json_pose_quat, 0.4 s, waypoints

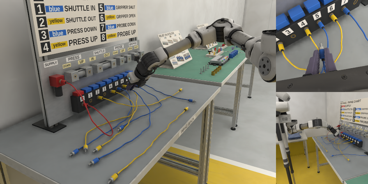R 871 -60 114, 66 -24 -71, -34 -94 1, 14. Base. Camera 231 880 488, 50 -80 -33, -85 -53 -3
{"arm": {"position": [0.871, -0.060, 0.114], "rotation": [0.068, 0.911, -0.157, 0.375], "gripper": 0.014}, "base": [0.000, 0.000, 0.000]}

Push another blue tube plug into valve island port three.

{"arm": {"position": [0.914, -0.012, 0.090], "rotation": [0.013, 0.924, -0.029, 0.382], "gripper": 0.000}}
